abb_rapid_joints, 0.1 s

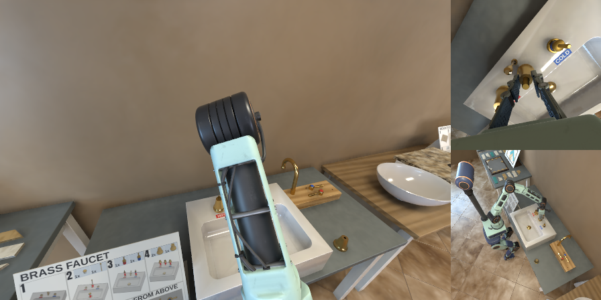R joints -13 35 -35 99 25 55 -2, 520 -112 199, 0 2 -100, -51 -86 -1, 30. Torso joints 323. Base. Camera 7 110 763, 83 -24 -51, -28 -96 0
MoveAbsJ [-12.9,34.7,-35.5,98.7,25.1,55.1,-2.0], vmax, fine, tool0;
g_MoveTo 29.9;
Set_torso [322.7];
Set_base [0.0,0.0,0.0];

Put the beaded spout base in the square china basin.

g_MoveTo 48.3;
Set_base [0.0,-0.1,0.0];
